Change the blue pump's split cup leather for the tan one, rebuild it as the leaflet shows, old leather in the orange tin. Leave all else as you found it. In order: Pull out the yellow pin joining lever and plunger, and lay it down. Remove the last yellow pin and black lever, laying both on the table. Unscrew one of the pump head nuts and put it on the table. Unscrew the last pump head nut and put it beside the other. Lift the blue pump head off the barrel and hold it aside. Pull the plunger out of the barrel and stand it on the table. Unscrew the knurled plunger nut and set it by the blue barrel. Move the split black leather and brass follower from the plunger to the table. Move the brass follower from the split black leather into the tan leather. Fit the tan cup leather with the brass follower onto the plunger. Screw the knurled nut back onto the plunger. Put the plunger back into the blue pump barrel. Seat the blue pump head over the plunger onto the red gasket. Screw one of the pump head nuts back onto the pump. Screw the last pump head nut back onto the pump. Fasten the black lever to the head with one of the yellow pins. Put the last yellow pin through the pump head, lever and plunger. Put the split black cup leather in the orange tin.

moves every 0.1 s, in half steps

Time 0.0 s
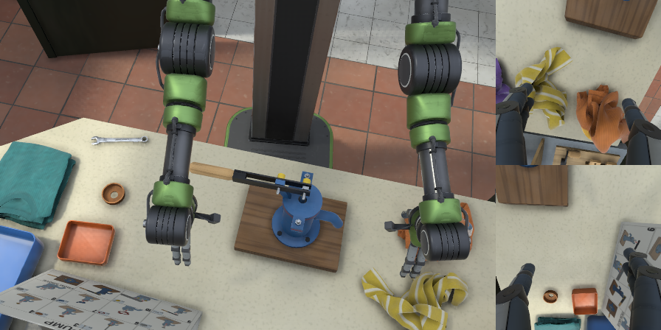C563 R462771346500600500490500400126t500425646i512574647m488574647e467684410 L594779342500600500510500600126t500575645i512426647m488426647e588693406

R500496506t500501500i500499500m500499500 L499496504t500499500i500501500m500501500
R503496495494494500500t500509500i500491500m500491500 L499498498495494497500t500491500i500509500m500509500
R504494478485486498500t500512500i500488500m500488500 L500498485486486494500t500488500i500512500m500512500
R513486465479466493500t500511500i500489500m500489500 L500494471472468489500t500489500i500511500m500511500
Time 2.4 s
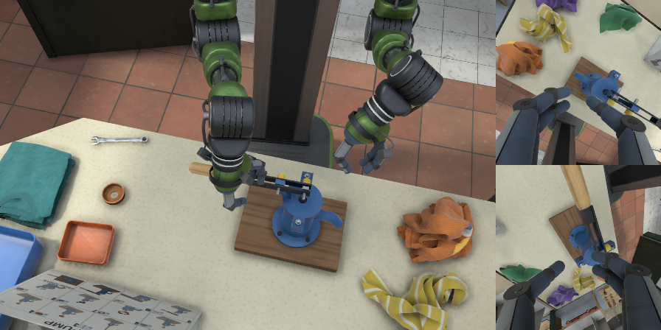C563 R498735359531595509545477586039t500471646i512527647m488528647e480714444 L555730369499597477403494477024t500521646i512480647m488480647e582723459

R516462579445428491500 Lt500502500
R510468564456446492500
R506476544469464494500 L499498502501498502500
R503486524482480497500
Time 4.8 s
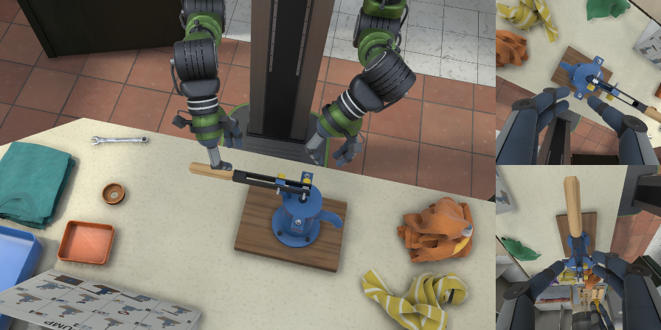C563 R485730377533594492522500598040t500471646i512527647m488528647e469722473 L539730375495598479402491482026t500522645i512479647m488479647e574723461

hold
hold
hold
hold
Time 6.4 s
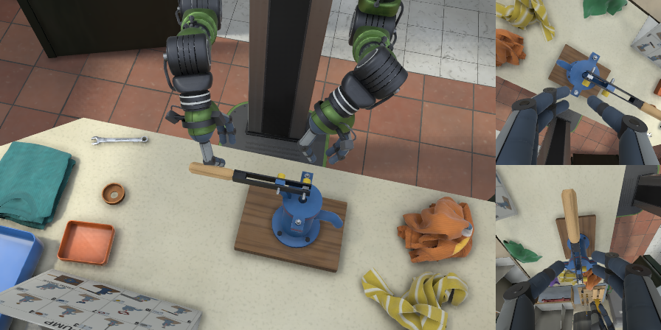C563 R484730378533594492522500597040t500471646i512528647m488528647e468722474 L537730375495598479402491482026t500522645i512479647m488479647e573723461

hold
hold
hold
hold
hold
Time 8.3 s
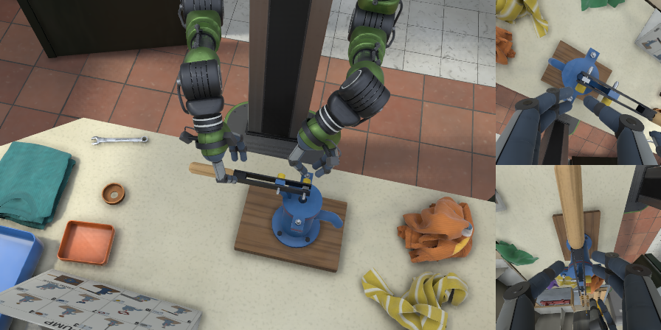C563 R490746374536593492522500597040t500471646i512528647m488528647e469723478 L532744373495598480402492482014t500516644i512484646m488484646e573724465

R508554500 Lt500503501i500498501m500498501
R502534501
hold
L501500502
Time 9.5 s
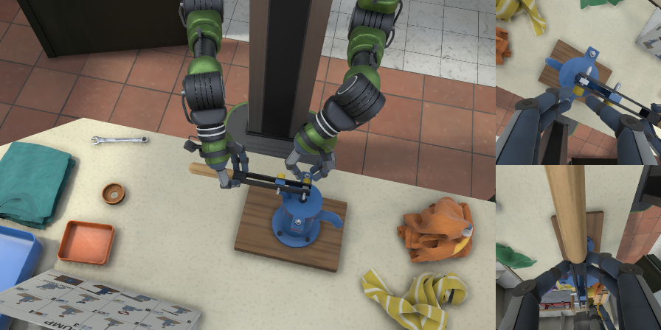C563 R491753374536593491522501597020t500481646i512518647m488518647e469723480 L531747373495598479402491482019t500519646i512483647m488483647e573724465

Rt500505499i500496499m500496499
Rt500515493i500489495m500489495
Rt500524487i500482491m500482491
Rt500527485i500479490m500479490
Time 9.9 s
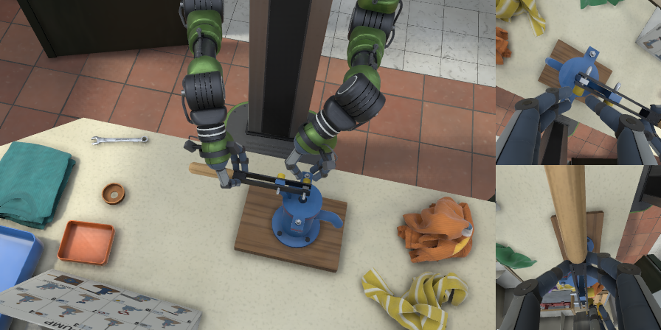C563 R491753374536593491522500597016t500483645i512517646m488517646e469723480 L531747373495598479402491482019t500519646i512483647m488483647e573724465

Rt500526487
R499496502t500525488
R499494502
R499492502
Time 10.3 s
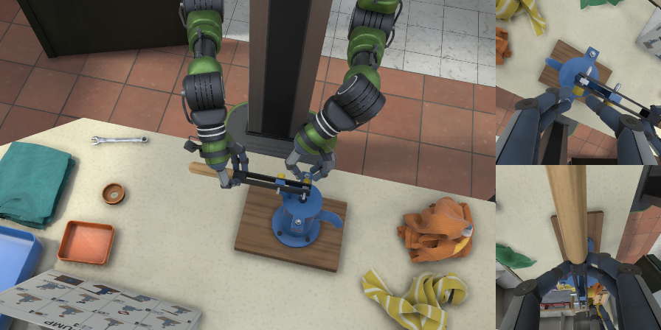C563 R491753374536593491522500597016t500484644i512517646m488517646e469723480 L531747373495598479402491482019t500519646i512483647m488483647e573724465

hold
R499492502
hold
hold
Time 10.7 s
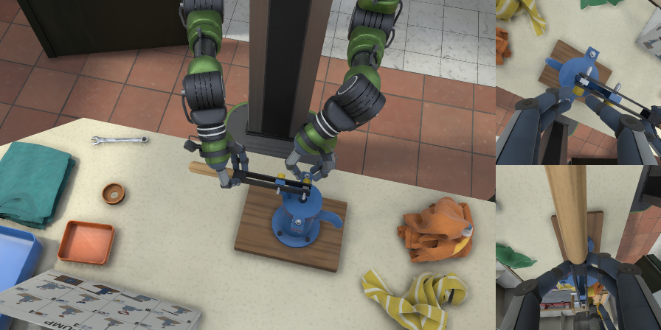C563 R491752374536593491522501597016t500484644i512516646m488517646e469723480 L531747372495598479402491482019t500519646i512483647m488483647e573724465

hold
L499512502
L498526501
L498532501
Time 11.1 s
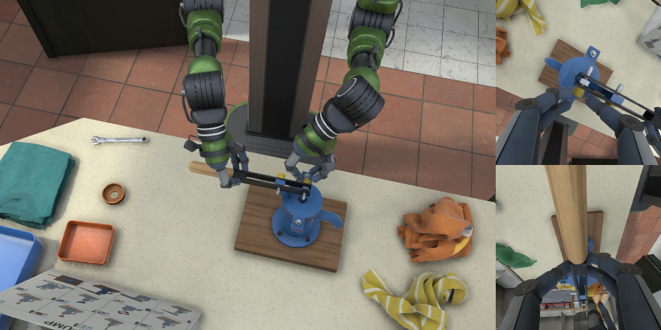C563 R491752374536593491522501597016t500484644i512517646m488517646e469723480 L531749372495598480402491482019t500519646i512483647m488483647e573724466

L498528499499500498500
L500518500
hold
L501502502500500500500
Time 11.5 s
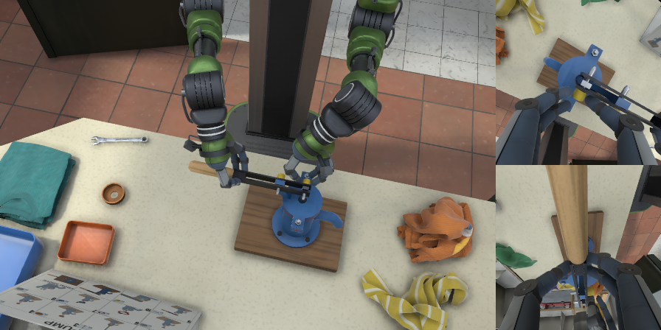C563 R491752374536593491522501597016t500484644i512517646m488517646e469723480 L531752372496598480402492482019t500518646i512483647m488483647e573724466

Lt500501500
Lt500496500i500504500m500504500
Lt500495500i500505500m500505500
Lt500495500i500505500m500505500
Lt500499500i500502500m500505500
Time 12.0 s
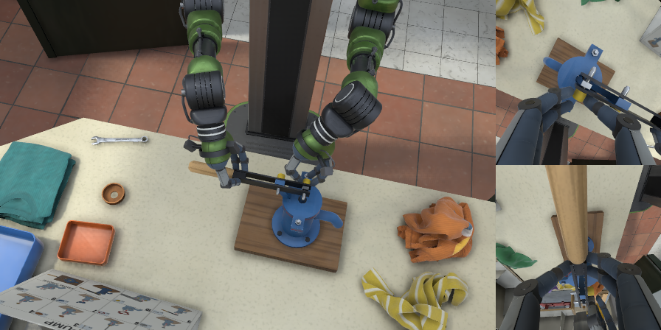C563 R491752374536593491522501597016t500484644i512517646m488517646e469723480 L531752372496598480402492482012t500515646i512485647m488487647e573724466

Li500500499m500505500
Lm500505500
Lm500505500
Lm500505500
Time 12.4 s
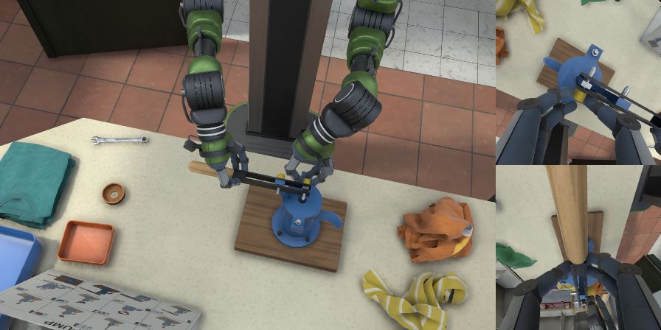C563 R491752374536593491522501597016t500484644i512517646m488517646e469723480 L531752372496598480402492482010t500516646i512485646m488492647e573724466

Lt500494497i500504499m500503498
Lt500490496i500507498m500504497
Lt500492497i500505498m500502498
L500498508t500494498i500506498
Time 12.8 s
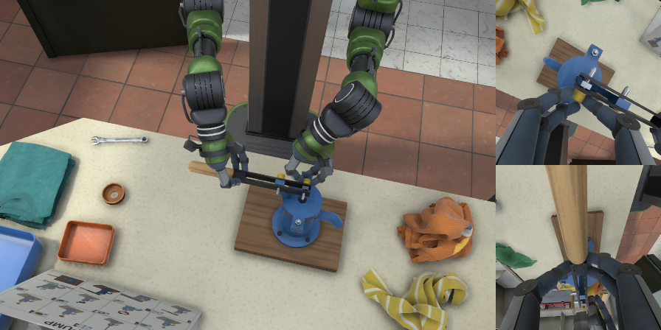C563 R491752374536593491522501597016t500484644i512517646m488517646e469723480 L531752372496598480402492482005t500513645i512485646m488497644e573724466

L502498514
L505498524
L508498533
L510498541
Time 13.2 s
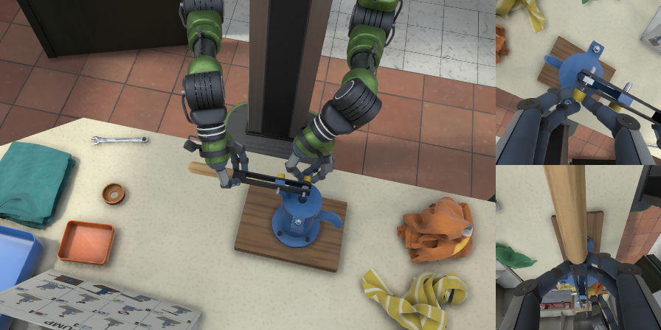C563 R491752374536593491522500597016t500484644i512516646m488517646e469723480 L532752374496598480402492482005t500513645i512485646m488497644e574724469

L510500547
L510498547
L508498543
L505498530
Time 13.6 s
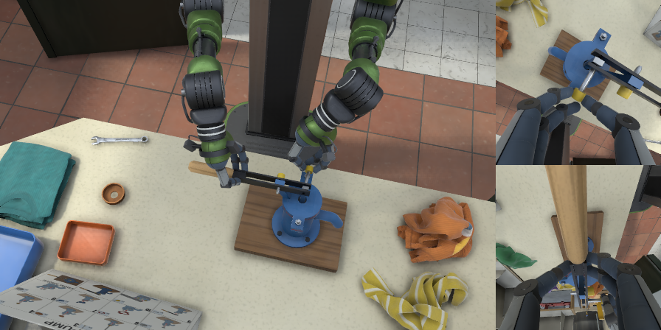C563 R491752374536593491522501597016t500484644i512517646m488517646e469723480 L533752381496598480402492482005t500513645i512485646m488497644e576725475

hold
L500500508
hold
hold
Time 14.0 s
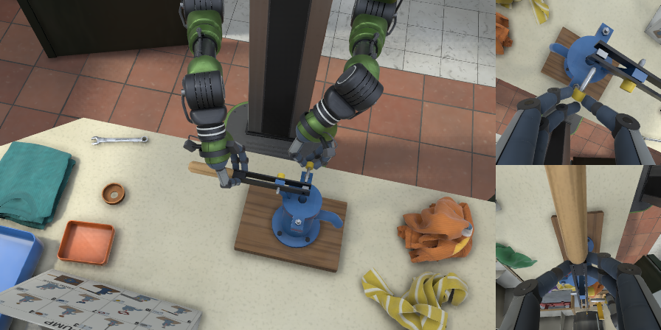C563 R491752374536593491522501597016t500484644i512517646m488517646e469723480 L533752383496598480402492482005t500513645i512485646m488497644e576725477

Rt500524488i500478490m500478490 Lt500496499i500507497
hold
hold
hold
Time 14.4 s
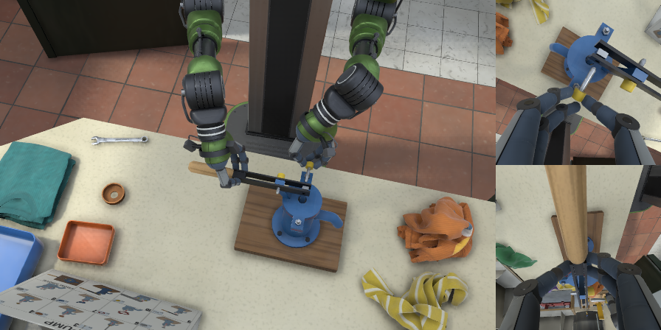C563 R491752374536593491522501597016t500484644i512516646m488517646e469723480 L533752383496598480402492482005t500513645i512485646m488497644e576725477

L501498502
hold
L502498501
L520498498
L544498495
L580500487
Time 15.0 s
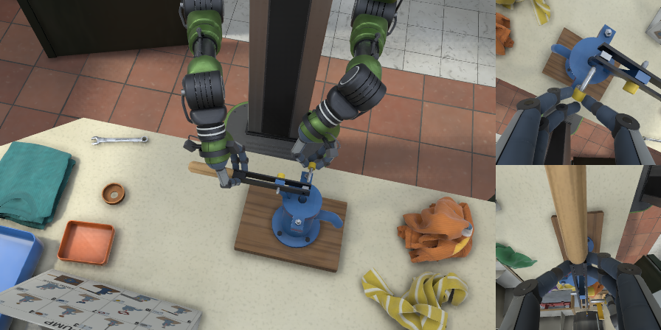C563 R491752374536593491522501597016t500484644i512516646m488517646e469723480 L536752383496598480402492482005t500513645i512485646m488497644e576725477

L610502483
L631502477
L639506476
L633514478t500494498i500509497m500501500
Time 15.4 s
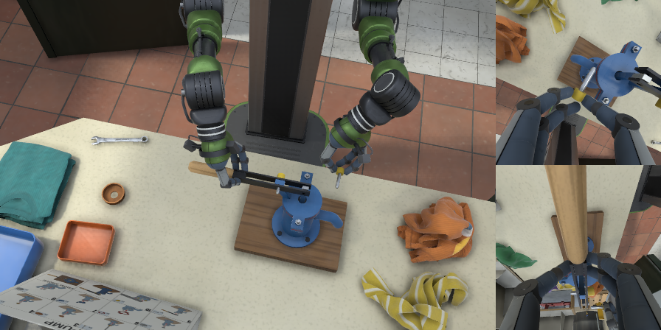C563 R491752374536593491522501597016t500484644i512516646m488517646e469723480 L554753379495598480402491482005t500513645i512485646m488497644e576725476

L623528479t500493497i500510496m500502499
L607546481503500497500t500492497i500511496m500503499
L591566484508498498500t500493497i500510496m500502499
L574586489510498497500t500495498i500509497m500499500
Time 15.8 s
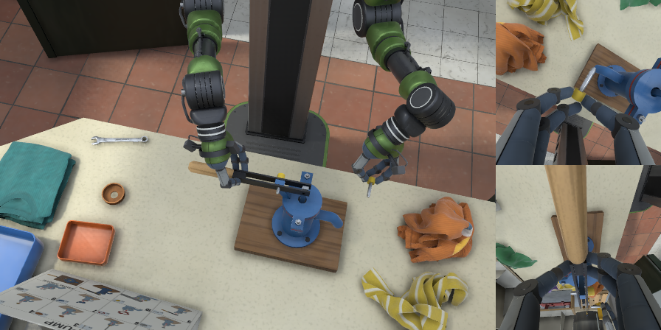C563 R491752374536593491522501597016t500484644i512516646m488517646e469723480 L572759376495598481402492482003t500512645i512485646m488499644e578725473

L557604490512496497500t500497499i500508497m500498501
L542622494513496496500
L532634495515496496500
L524642497513496496500
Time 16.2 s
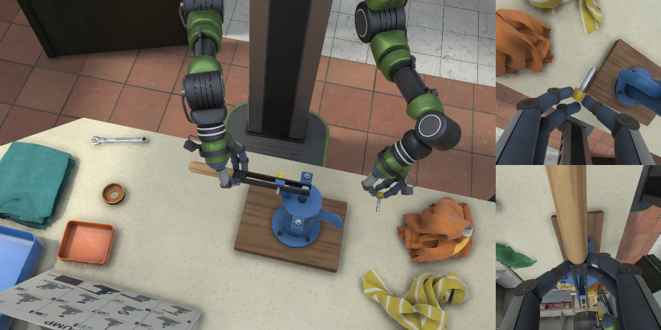C563 R491752374536593491522501597016t500484644i512516646m488517646e469723480 L580777374497599488402495480005t500513645i512485646m488497644e579724468

L520644498512496497500
L515644500507498496500t500495499
L509640502t500494498i500510497m500501500
Rt500523489 L505620503t500495498i500509497m500500499
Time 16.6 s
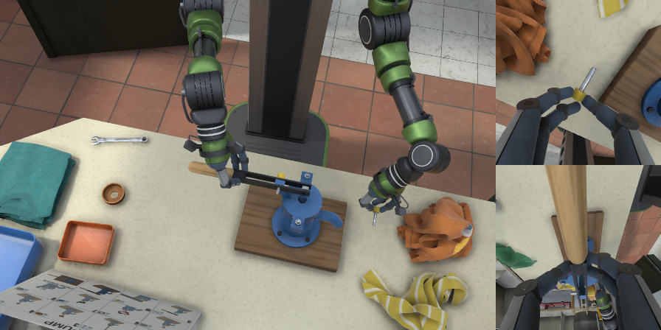C563 R491752374536593491522501597016t500484644i512516646m488517646e469723480 L583800373499600494402497478005t500513645i512485646m488497645e581723462

L501594504t500494498i500510497m500501500
L501564504t500495498i500509497m500499500
L499542504500498500500t500497499i500508497
hold
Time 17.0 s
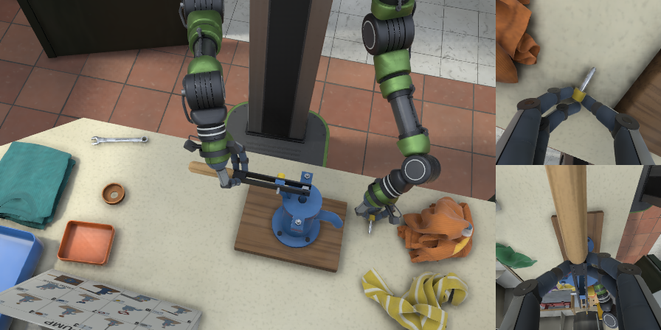C563 R491752374536593491522501597016t500484644i512516646m488517646e469723480 L583813373499600494402498478005t500513645i512485646m488497644e582722457

L499510502i500506498
Lt500499499i500502499
Lt500500499i500499500
Lt500502500i500498500m500498500
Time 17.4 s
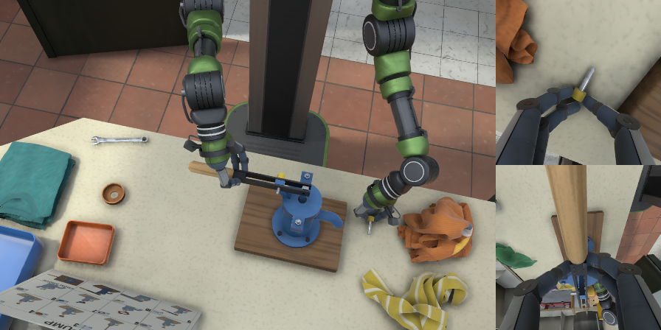C563 R491752374536593491522501597016t500484644i512516646m488517646e469723480 L583815374499600494403498478006t500514645i512484646m488497644e582722457

Lt500503500i500497500m500497500
Lt500504500i500496500m500495500
Lt500507500i500493500m500486501
Li500496500m500486502
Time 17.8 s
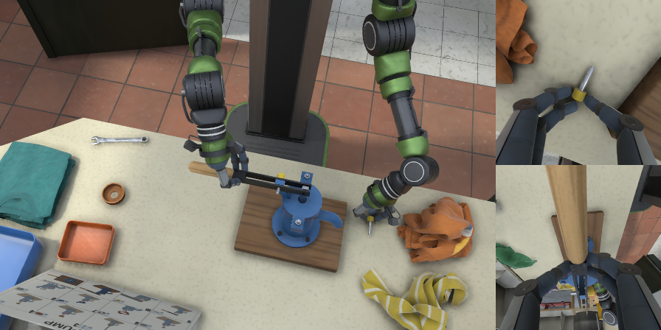C563 R491752374536593491522501597016t500484644i512516646m488517646e469723480 L583815374499600494403498478016t500518645i512480646m488491644e582722457

Li500499500
Lm500494501
L501496502
L499478502
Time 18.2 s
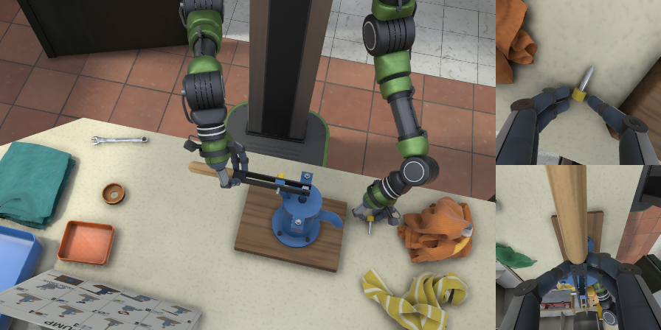C563 R491752374536593491522501597016t500484644i512516646m488517646e469723480 L583815373499600494403498478026t500522645i512479646m488480646e582722457

L499452502
L499416502
L497386505
L491366505
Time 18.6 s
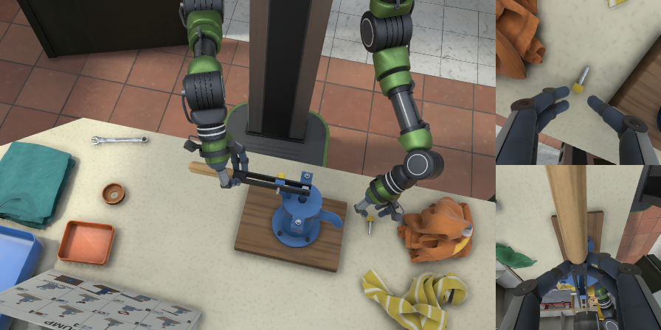C563 R491752374536593491522501597016t500484644i512516646m488517646e469723480 L583804373499600494403498478026t500522645i512479646m488480646e581723461

L483356507
L477352507
L471352508
L467352509
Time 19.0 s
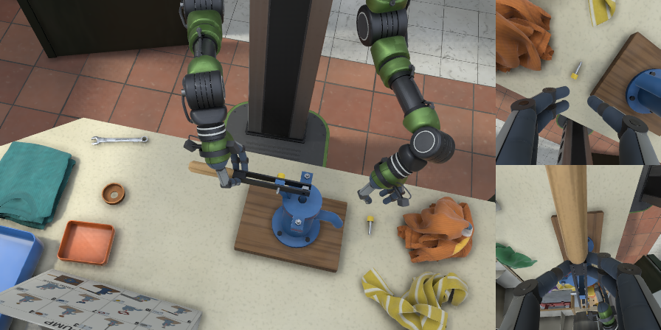C563 R491752374536593491522501597016t500484644i512516646m488517646e469723480 L580782374499600494403498478026t500522645i512479646m488479646e579724466

L466354512
L462358511
L455368511t500498500i500503500m500502500
L442384508500502500500i500502500m500501500
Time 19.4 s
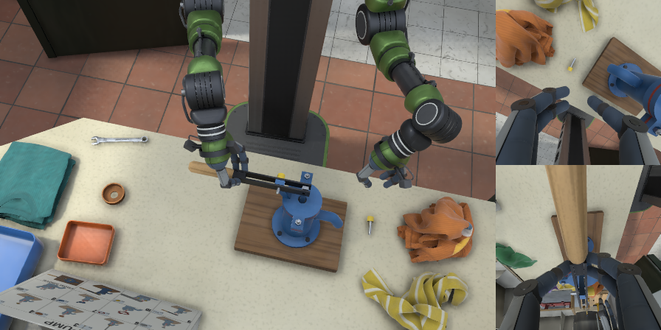C563 R491752374536593491522501597016t500484644i512516646m488517646e469723480 L575760375499600494403498478025t500522645i512479646m488480646e579724466

L429404508498502501500i500502500m500501500
L412426507496502501500t500497499i500502499m500502499
L398446507492502502500t500492497i500507498m500507498
L381468505490502503500t500499500i500501500m500500501
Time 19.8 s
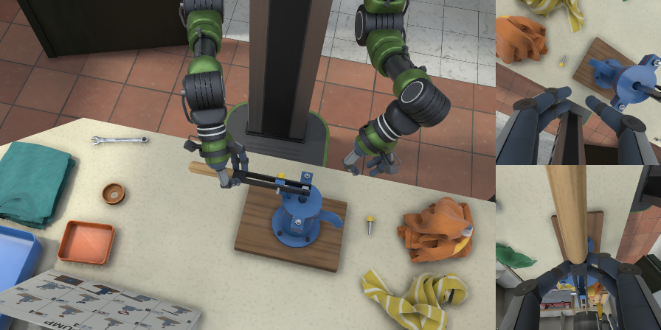C563 R491752374536593491522501597016t500484644i512516646m488517646e469723480 L562747376499600492402498479018t500518644i512483646m488483645e577724464

L366486505488504503500t500496499i500503499m500502499
L357498504488504503500t500503502i500498501m500498501
L354504505488504503500
L354508505488504503500
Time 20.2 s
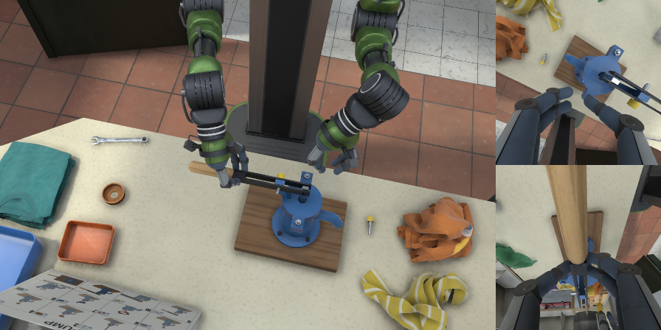C563 R491752374536593491522501597016t500484644i512516646m488517646e469723480 L541746376498599486402496481017t500517645i512483646m488483646e574724466

L357508504487502506500
L376508505489502505500
L403504503491502505500
L438502503
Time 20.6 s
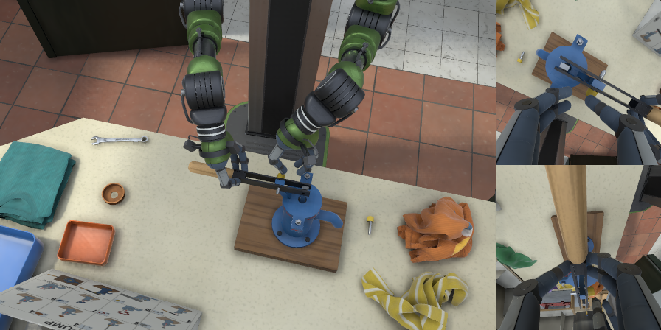C563 R491752374536593491522501597016t500484644i512516646m488517646e469723480 L521747376496598481402493482019t500518645i512483646m488482646e571724465

hold
hold
hold
hold
hold
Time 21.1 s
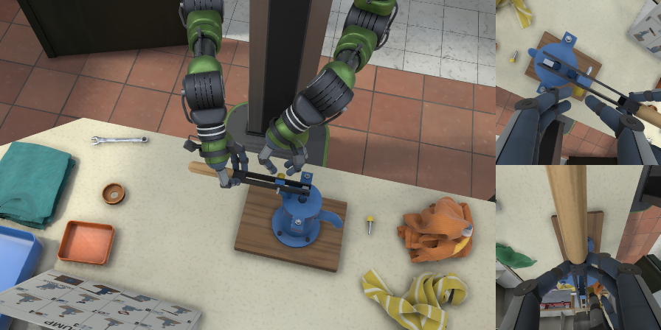C563 R491752374536593491522501597016t500484644i512516646m488517646e469723480 L517747376495598480402492483019t500518645i512483646m488482646e570724464

hold
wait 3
Rt500522490m500477489 L501514502
L499526502
L498532501
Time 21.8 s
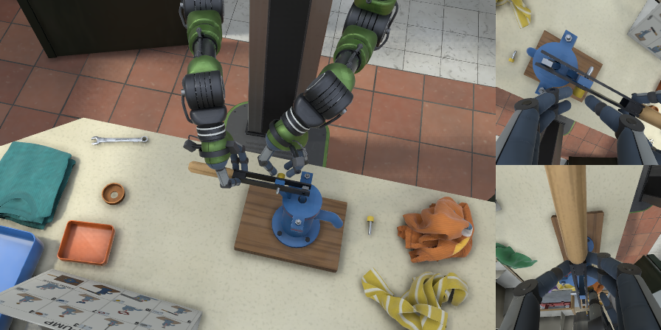C563 R491752374536593491522501597016t500483645i512516646m488516646e469723480 L517750376495598480402492483019t500518645i512483646m488482646e570724465

L498528499
hold
L500508500
hold
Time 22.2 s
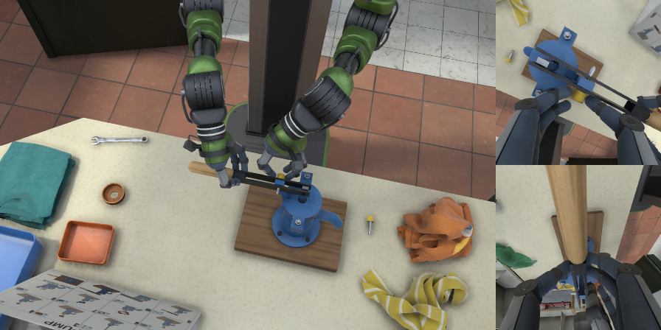C563 R491752374536593491522501597016t500483645i512516646m488516646e469723480 L516752375495598480402492483019t500518645i512483646m488482646e571724465

Lt500501500
Lt500496500i500503500m500503500
Li500504500m500504500
Lt500495500
Lt500495500i500501500m500504500
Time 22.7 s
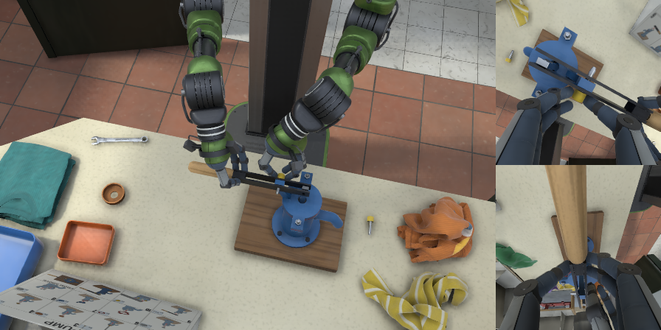C563 R491752374536593491522501597016t500483645i512516646m488516646e469723480 L516753375495598480402492483013t500515646i512485647m488486646e571724465

Lt500501500i500499500m500504500
Lt500501500m500504501
Lm500504501
Lm500505500
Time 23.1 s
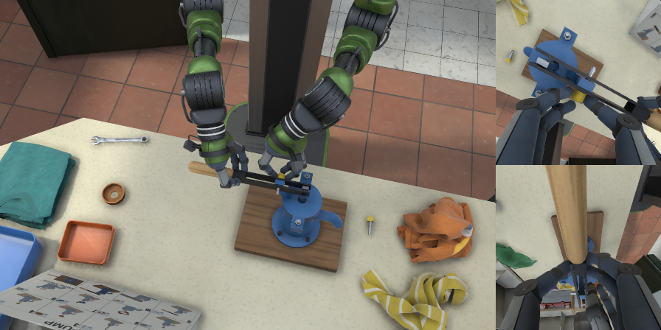C563 R491752374536593491522501597016t500483645i512516646m488516646e469723480 L516752375495598480402492483011t500515646i512484647m488490647e571724465

Lm500506500
Lt500496499i500503500m500503499
Lt500492497i500506498m500504497
Lt500492497
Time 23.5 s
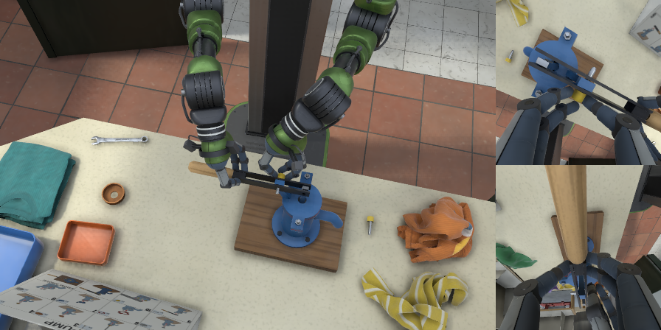C563 R491752374536593491522501597016t500483645i512516646m488516646e469723480 L516753375495598480402492483006t500513645i512485647m488496645e571724465

Li500506498m500503499
L502498508
L504498513t500494498i500507498m500501500
L505498526
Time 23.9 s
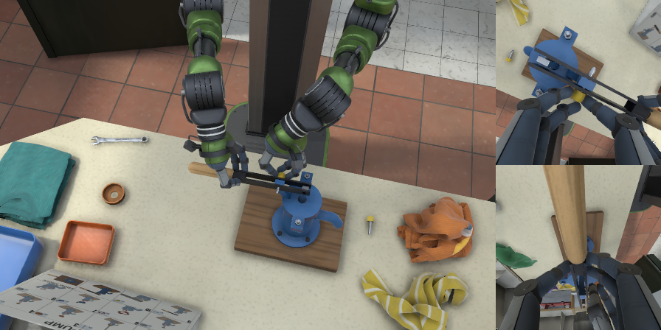C563 R491752374536593491522500597016t500483645i512516646m488516646e469723480 L516752376495598480402492483005t500513645i512485647m488498645e571724466

L508498535t500493497i500508497m500502499
L510500543t500491497i500509497m500502499
L510498547m500502499
L509498545
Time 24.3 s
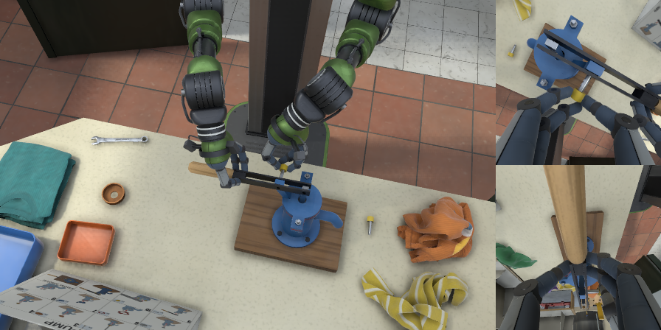C563 R491752374536593491522501597016t500483645i512516646m488516646e469723480 L518753382495598480402492483003t500511645i512484647m488499644e573725471

L508498543i500510496
Lt500493497i500511496
L503500518
hold
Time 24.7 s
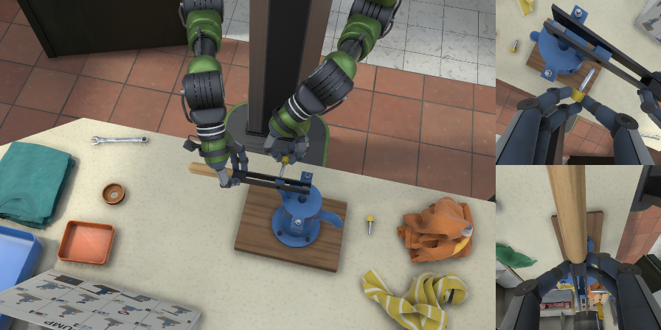C563 R491752374536593491522501597016t500483645i512516646m488516646e469723480 L519753386495598480402492483002t500511645i512484647m488499644e575725475

hold
hold
hold
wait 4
R501478502 L525498501
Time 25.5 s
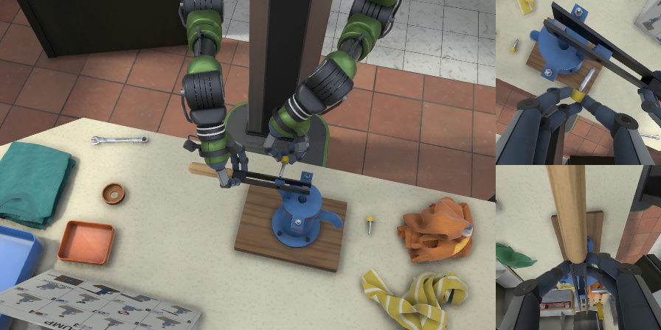C563 R491752374536593491522501597016t500483645i512516646m488516646e469723480 L519753387495598480402492483002t500511645i512484647m488499644e575725475

R501460502 L553498497t500489495i500516494m500505498
R495444504 L592498494t500486493i500518492m500507496
R483442507 L622500490t500486493i500519492
R452454514 L642500488t500486494
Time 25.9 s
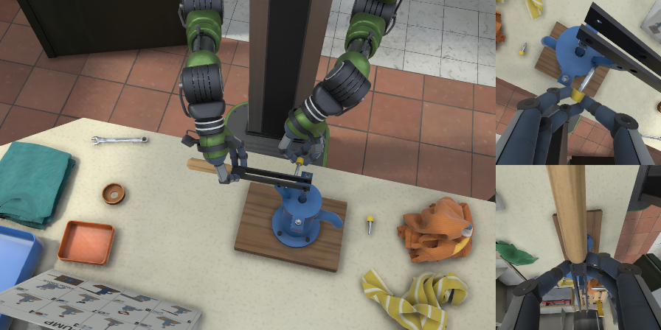C563 R490746374536593491522501597016t500483645i512516646m488516646e469723478 L530753385495598480402491483000t500510644i512484647m488502642e576725478

R421470521 L651500488499500498500t500485493i500520491m500506497
R393490527 L652500487t500483492i500522490m500507497
R384506531500502500500 L652502487t500481490i500524489m500509495
R399528531500516500500 L647512489t500479489i500526488m500510495
